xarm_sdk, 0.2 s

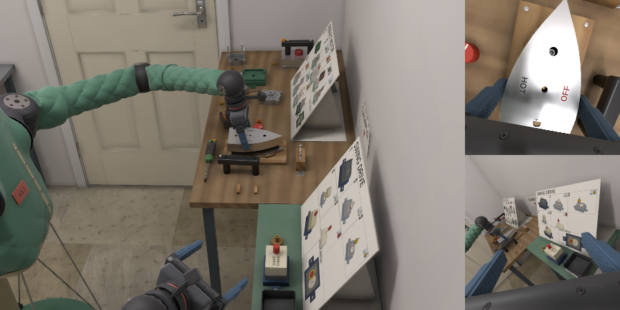R 709 -487 317, 61 76 -22, 71 -65 -27, 110. L 796 304 70, 20 -2 -98, -11 -99 -1, 100. Base. Camera 757 -1247 1151, -1 80 -60, 100 -3 -5
right.set_servo_cartesian([709.4, -487.1, 317.3, -129.5, -69.4, -0.9])
right.set_gripper_position(850)
left.set_servo_cartesian([795.6, 303.7, 69.8, -179.6, -11.8, -6.6])
left.set_gripper_position(773)
base.move(0.0, 0.0, 0.0)

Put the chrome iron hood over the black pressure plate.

right.set_servo_cartesian([709.4, -487.0, 317.3, -129.6, -69.5, -0.8])
left.set_servo_cartesian([795.0, 304.5, 67.0, -179.8, -12.2, -6.9])
left.set_gripper_position(697)
